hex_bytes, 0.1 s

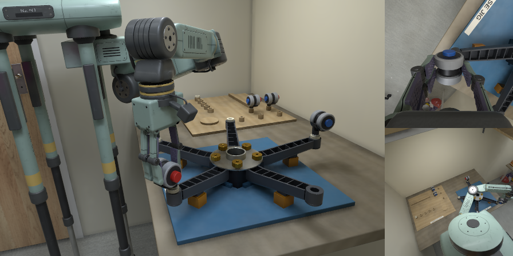R -70 268 503, 0 100 0, 66 0 75, 49. Base. Camera 419, -2 35 94, 100 6 0

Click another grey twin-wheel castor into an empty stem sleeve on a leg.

800800800800800800ABA800800800
